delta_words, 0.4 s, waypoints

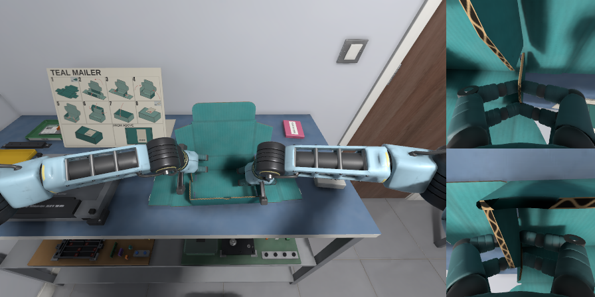R 104 513 368, -1 91 41, -100 0 -3, 0, tips 18 -8 105, 19 4 103, -19 6 104, -19 -6 104. L -99 483 405, 16 82 56, -99 14 9, 0, tips 19 7 106, 19 -5 108, -19 -5 107, -19 4 106. Base. Head 0 45. Camera 1381, 0 71 71, 100 0 0

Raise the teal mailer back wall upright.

R down 21 tipnear 1t500508493i500489491m500487489r500513489 L left 1 down 8 away 1 tipaway 0t500487490i500519480m500518482r500483484 B500500500 E499500
